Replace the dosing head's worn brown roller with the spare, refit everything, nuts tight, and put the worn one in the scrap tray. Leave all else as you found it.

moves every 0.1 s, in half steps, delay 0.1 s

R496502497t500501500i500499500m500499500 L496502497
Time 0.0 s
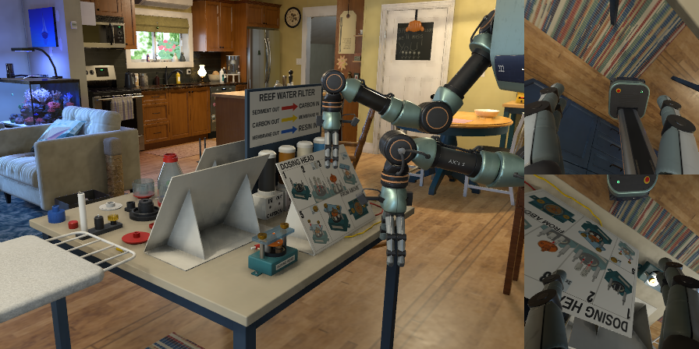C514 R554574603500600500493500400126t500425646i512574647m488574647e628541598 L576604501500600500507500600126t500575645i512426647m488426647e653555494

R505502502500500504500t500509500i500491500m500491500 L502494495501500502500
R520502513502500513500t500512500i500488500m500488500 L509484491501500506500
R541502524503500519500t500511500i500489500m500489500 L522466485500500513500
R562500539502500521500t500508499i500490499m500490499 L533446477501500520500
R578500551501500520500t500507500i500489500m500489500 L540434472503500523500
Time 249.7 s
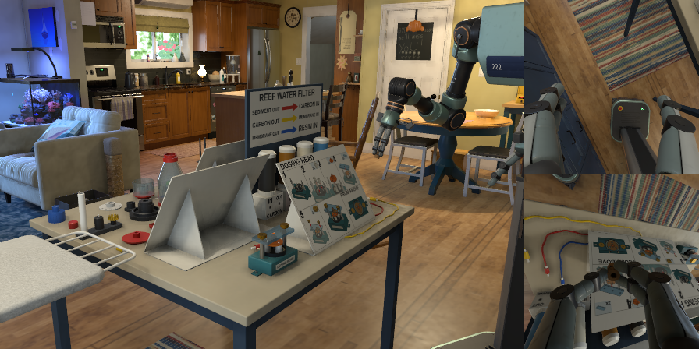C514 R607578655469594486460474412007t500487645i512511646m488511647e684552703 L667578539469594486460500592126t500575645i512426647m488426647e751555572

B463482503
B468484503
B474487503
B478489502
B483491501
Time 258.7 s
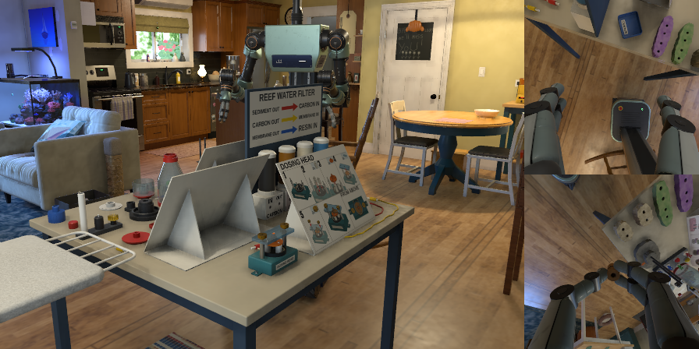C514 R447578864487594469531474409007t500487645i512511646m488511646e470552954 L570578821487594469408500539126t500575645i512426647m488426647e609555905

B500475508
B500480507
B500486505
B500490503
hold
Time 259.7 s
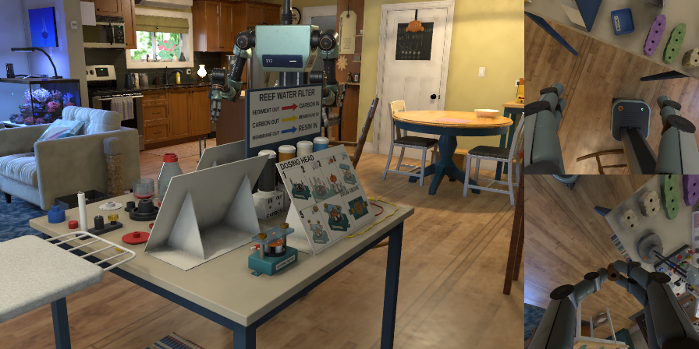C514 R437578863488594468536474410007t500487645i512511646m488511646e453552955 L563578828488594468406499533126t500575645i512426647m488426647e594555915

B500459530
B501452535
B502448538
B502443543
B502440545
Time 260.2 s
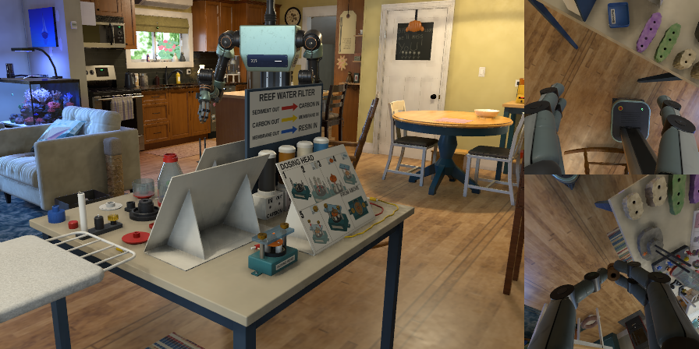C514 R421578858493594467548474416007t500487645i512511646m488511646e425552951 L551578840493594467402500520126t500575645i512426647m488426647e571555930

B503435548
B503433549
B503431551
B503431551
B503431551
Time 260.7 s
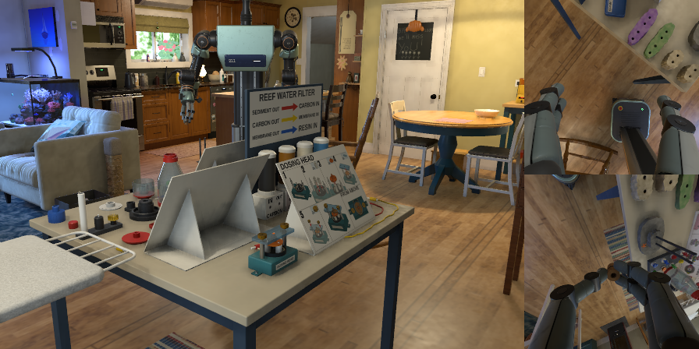C514 R403578848499594466562474426007t500487645i512511646m488511646e395552942 L534578853499594466400500503126t500575645i512426647m488426647e543555944

B503431551
B503435548
B503438546
B502443542
B501446540
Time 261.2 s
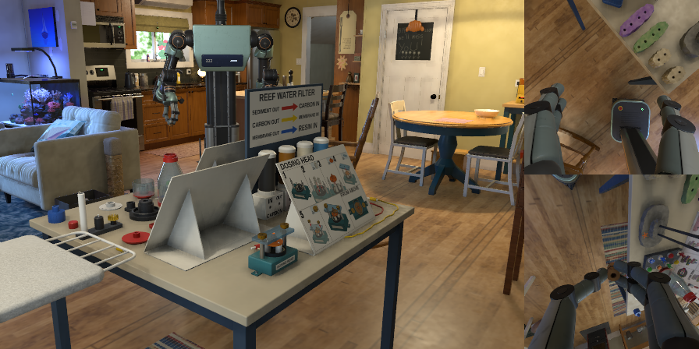C514 R385578833506594467575474440007t500487645i512511646m488511646e355552921 L512578863506594466401500483126t500575645i512426647m488426647e499555955

B501453535
B501460530
B501466525
B501474519
B500481514
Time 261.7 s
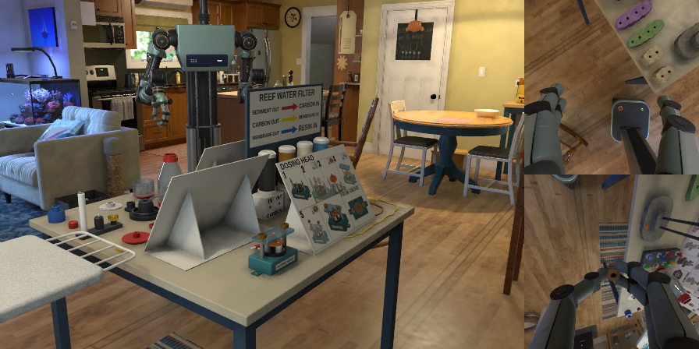C514 R377578824509594468581474448007t500487645i512511646m488511646e340552909 L501578867509594467404500473126t500575645i512426647m488426647e480555957

B500489508
hold
hold
hold
hold
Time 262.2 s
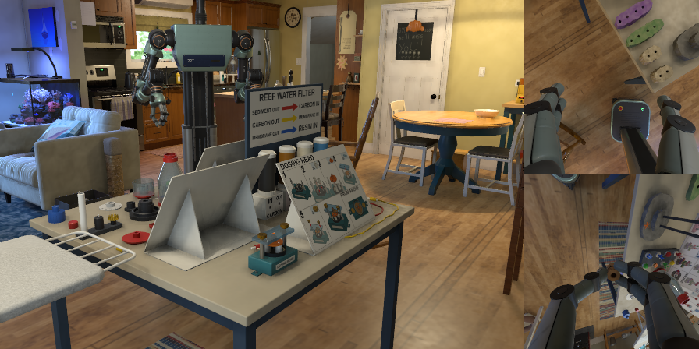C514 R376578822510594468582474450007t500487645i512511646m488511646e336552906 L499578868510594467404500471126t500575645i512426647m488426647e474555957

hold
hold
B500499501
B501493507
B503484515
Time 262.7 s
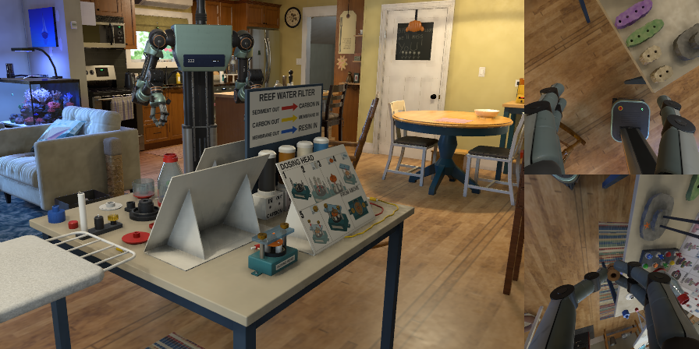C514 R377578821510594468583474450007t500487645i512511646m488511646e335552905 L499578868510594467405500470126t500575645i512426647m488426647e473555957

B504474524
B506466532
B508458540
B509449547
B510444553
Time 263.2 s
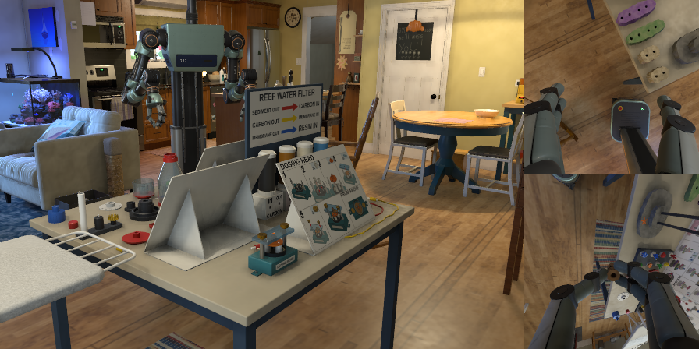C514 R375578810514594469588474460007t500487645i512511646m488511646e325552890 L491578870513594469409500459126t500575645i512426647m488426647e458555955

B512441556
B513437560
B513435563
B513434564
B513434562
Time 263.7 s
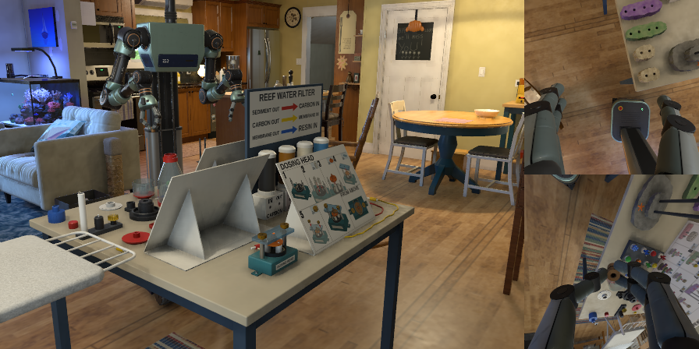C514 R375578786520594473595474481007t500487645i512511646m488511646e309552854 L474578871520594473420500440126t500575645i512426647m488426647e424555947

B513436560
B513439558
B511444554
B510449549
B508455543
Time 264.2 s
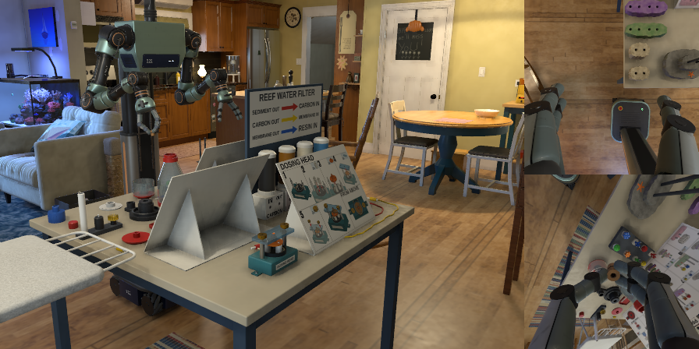C514 R380578762526594478597474502007t500487645i512511646m488511646e301552815 L459578867526594478435500424126t500575645i512426647m488426647e392555931

B506463535
B504472526
B503481518
B502491510
B501496505
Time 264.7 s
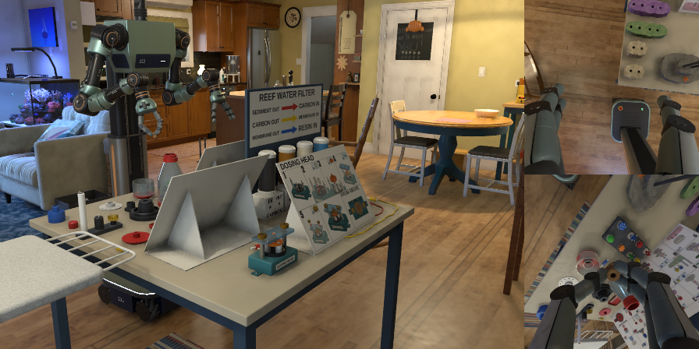C514 R385578752528594481596474512007t500487645i512511646m488511646e301552793 L451578864528594481444500417126t500575645i512426647m488426647e377555920

B500492508
B499482517
B499473526
B500465535
B501457543
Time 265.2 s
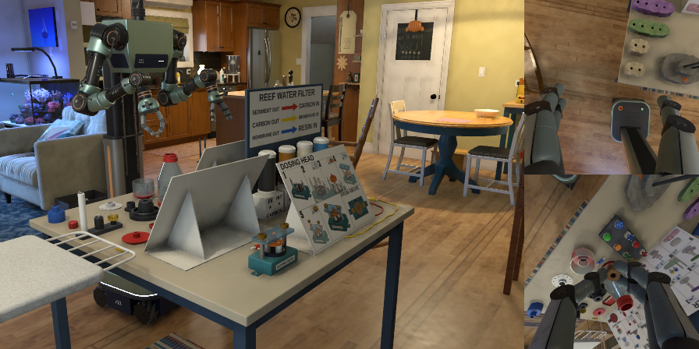C514 R388578749529594482595474518007t500487645i512511646m488511646e301552785 L447578866529594482449499414126t500575645i512426647m488426647e370555915

Rt500509497i500496499 B501450549
B501445555
B501439561
B502437564
B502433567
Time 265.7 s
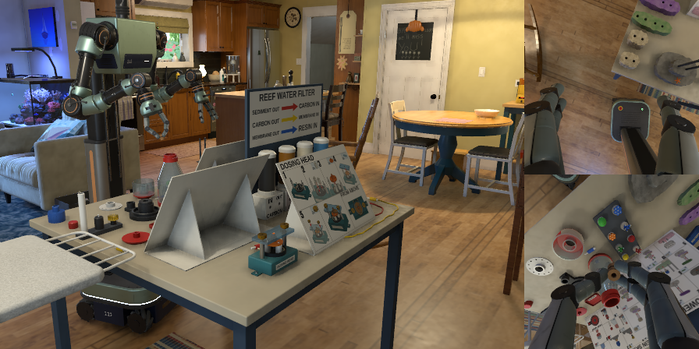C514 R397578734532594490588474540007t500488645i512512647m488512647e305552746 L428578861533594490470500404126t500575645i512426647m488426647e340555890

Rt500508497i500494498m500492497 B502432568
B502432568
B503433568
B503435566
B502438562
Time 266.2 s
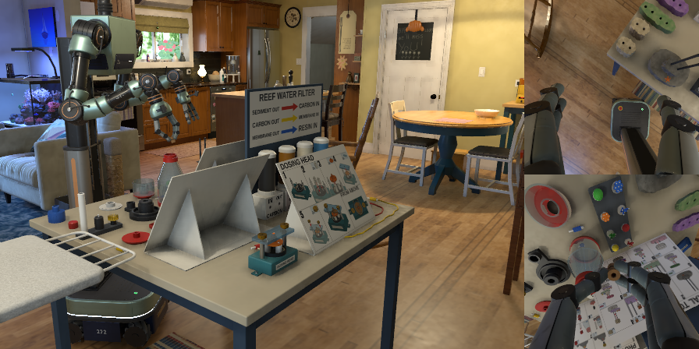C514 R411578720534594498576474559007t500488645i512512647m488512647e316552715 L410578851534594498494500400126t500575645i512426647m488426647e321555863

B501441558
B502445554
B503450549
B501460540
B500466534
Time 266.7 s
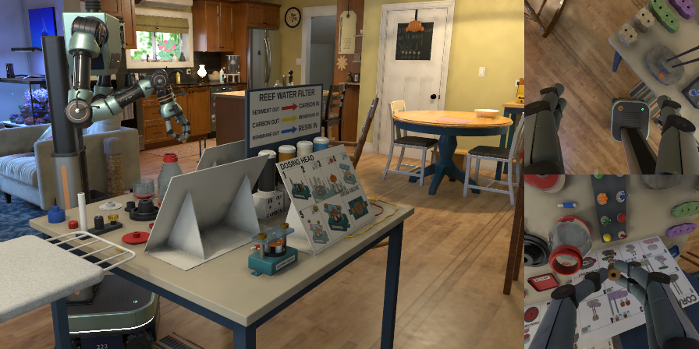C514 R425577712534594505561474575007t500488645i512512647m488512647e339552681 L396577839534594505516500401126t500575645i512426647m488426647e308555824

B499476525
B499485517
B499494507
hold
hold
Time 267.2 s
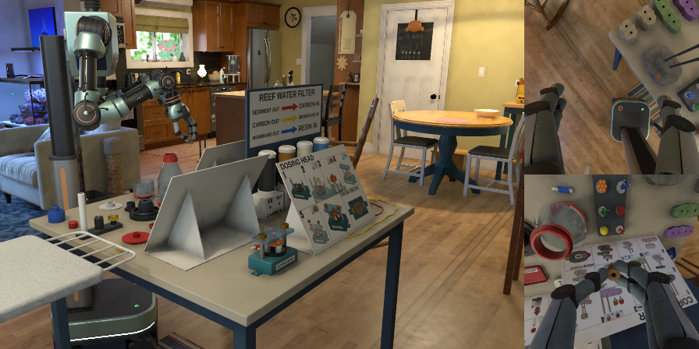C514 R429577711533594507557474578007t500488645i512512647m488512647e344552676 L393578837534594507521500402126t500575645i512426647m488426647e305555817

hold
hold
hold
hold
hold
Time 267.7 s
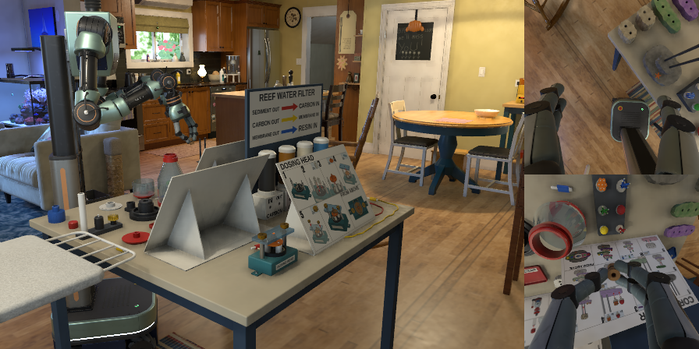C514 R430578710533594507557474578007t500488645i512512647m488512647e344552675 L394578836533594507521500402126t500575645i512426647m488426647e306555815

hold
hold
R504494496
R503486492
R500492478499498503500
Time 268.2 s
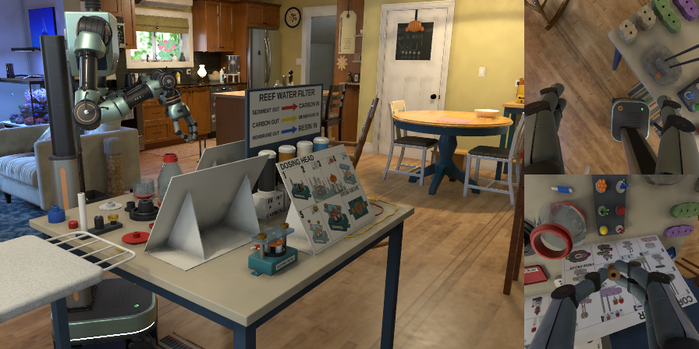C514 R429576710533594507557474578007t500488645i512512647m488512647e345551673 L394578837533594507521500402126t500575645i512426647m488426647e306555816

R498508461498498505500
R495532436497496508500
R493552414497492508500
R492566402496492511500
R491570400497492513500
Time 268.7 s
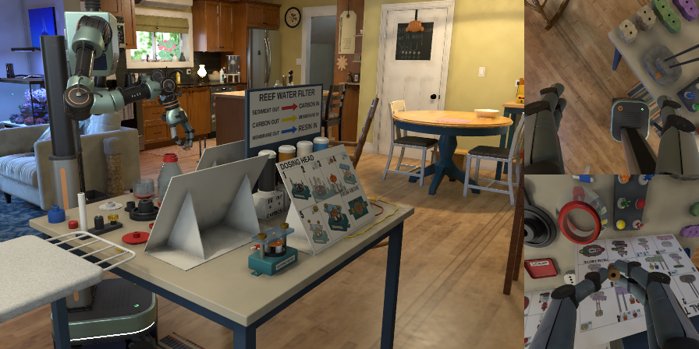C514 R427585692526596505555480581007t500488645i512512647m488512647e346533646 L394577836534594507521500402126t500575645i512426647m488426647e306555816

R492572402496490511500 L503502496
R492574402496490511500
R492576399495492512500
R494574402495492512500
R494574402495492512500
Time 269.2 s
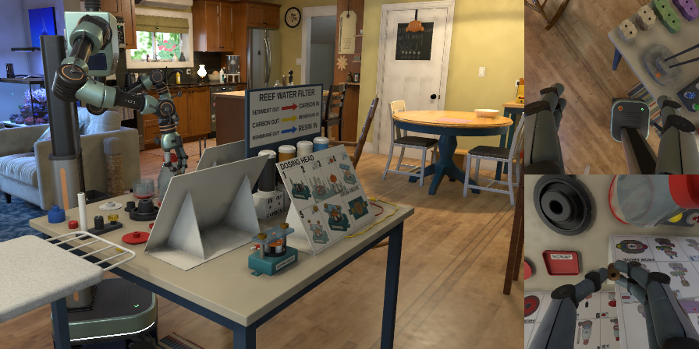C514 R424603668516599504550489586007t500488645i512512647m488512647e347520636 L394578837534594507521500402126t500575645i512426647m488426647e305555816

R494576402496492511500
R492578403497492513500
R494576407496492511500
R494572416495492509500
R496562428495492509500
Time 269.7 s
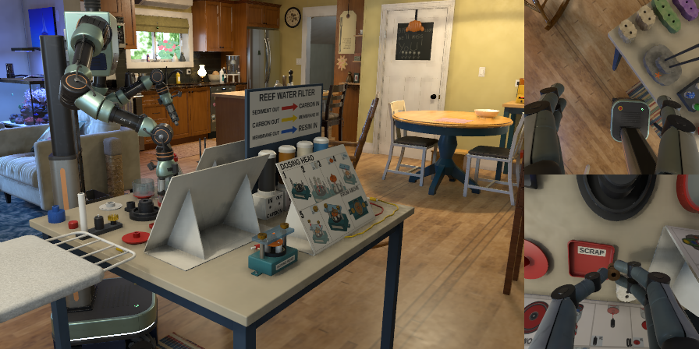C514 R421622642506600502544495590007t500488645i512512647m488512647e349527641 L394578836534594507521500402126t500575645i512426647m488426647e305555816

R499552443495494509500
R499544458496496506500
R499536476
R501526488
R502520495498500501500
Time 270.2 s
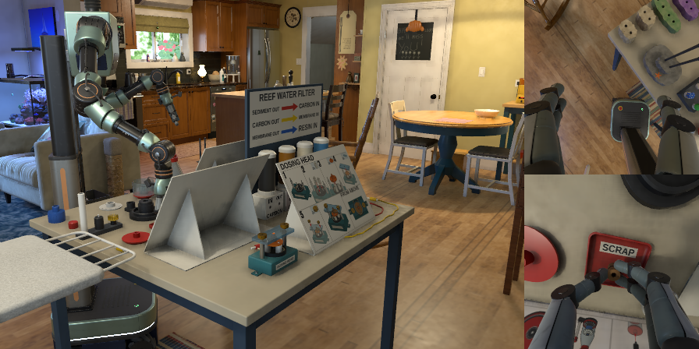C514 R419634631500600501540499592007t500488645i512512647m488512647e356534648 L394578836533594507521500402126t500575645i512426647m488426647e305555816

R504514496
R505510497
hold
hold
hold
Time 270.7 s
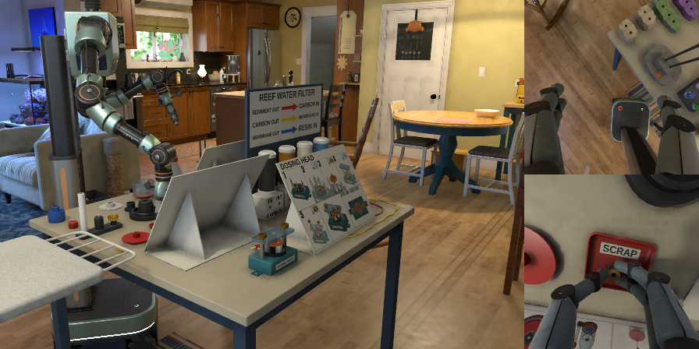C514 R419636631500600500540500591007t500488645i512512647m488512647e357536650 L394578836533594507521500402126t500575645i512426647m488426647e305555816

Rt500506497i500496498m500494497
R503504496t500502499i500499499m500498499
Rt500499500i500501500m500501500
R504502496t500498500i500502500m500502500
R505492497t500497500i500503500m500503500
R504480498t500496500i500505500m500504500
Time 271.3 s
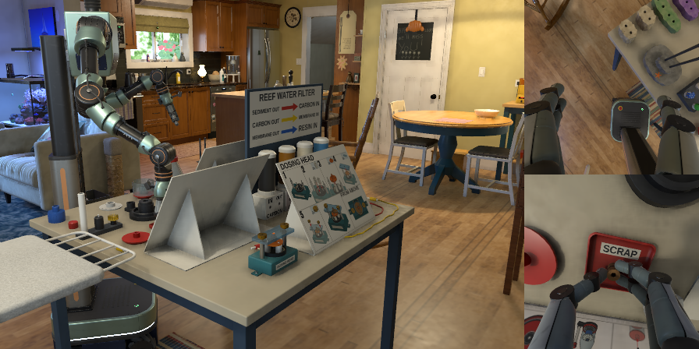C514 R419635631500600500540500591011t500486646i512513647m488513647e357535649 L394578836533594507521500402126t500575645i512426647m488426647e305555816

R504458503t500488500i500512500m500512500
R504438512t500481500i500519500m500519500
R503420528500500500500t500480500i500521500m500521500
R502412541i500515500
R502420546
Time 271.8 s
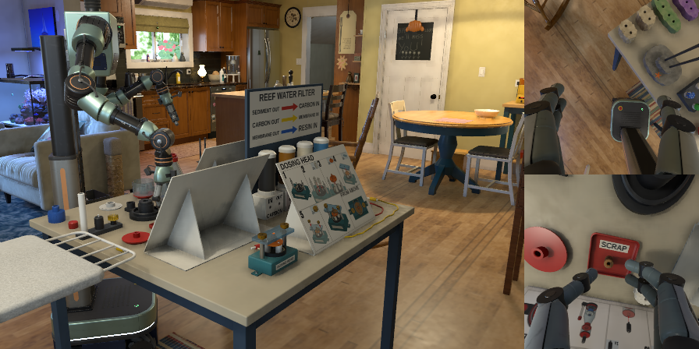C514 R419618636500600499540501591051t500466646i512533647m488533647e351521637 L394578836534594507521500402126t500575645i512426647m488426647e305555816

R504436540t500497500
R505454533m500501500
R505470524
R506488513
R507500505
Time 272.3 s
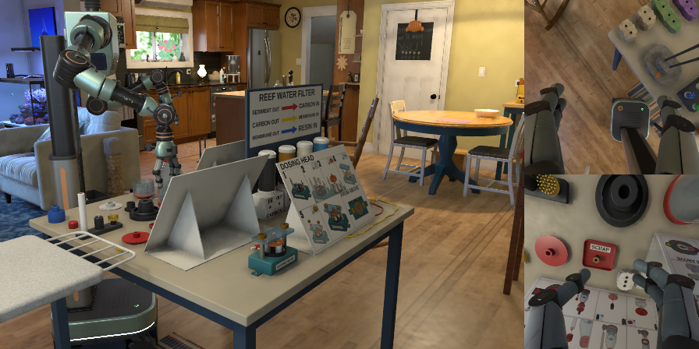C514 R419603645500600499540500591060t500461646i512538647m488538647e353507630 L394578836533594507521500402126t500575645i512426647m488426647e306555816

R505506502
hold
hold
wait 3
R508506498
hold
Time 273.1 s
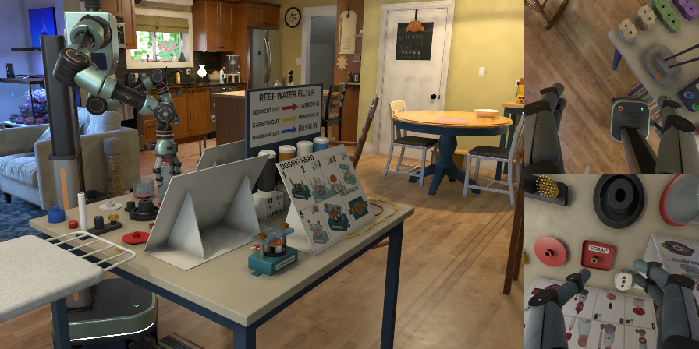C514 R419603646500600500540500591060t500461646i512538647m488538647e353508630 L394578836533594507521500402126t500575645i512426647m488426647e305555816

hold
hold
hold
hold
hold
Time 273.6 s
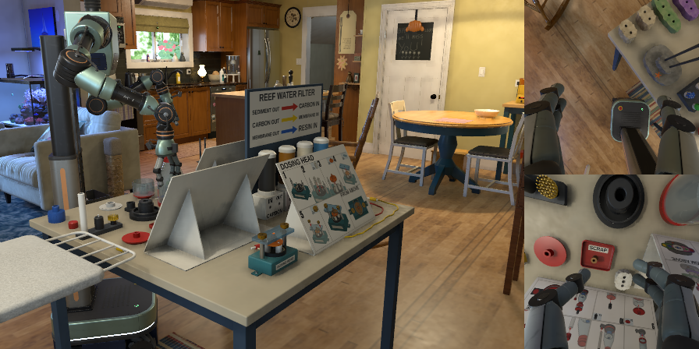C514 R419603646500600500540500591060t500461646i512538647m488538647e352508630 L394578836533594507521500402126t500575645i512426647m488426647e305555816

hold
hold
hold
hold
hold
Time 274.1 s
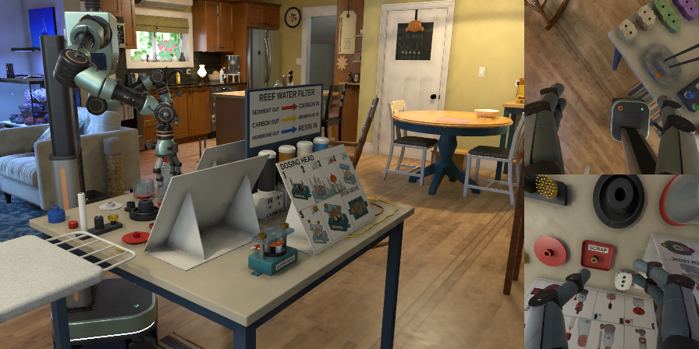C514 R419603646500600500540500591060t500461646i512538647m488538647e352508630 L394578836533594507521500402126t500575645i512426647m488426647e305555816

done
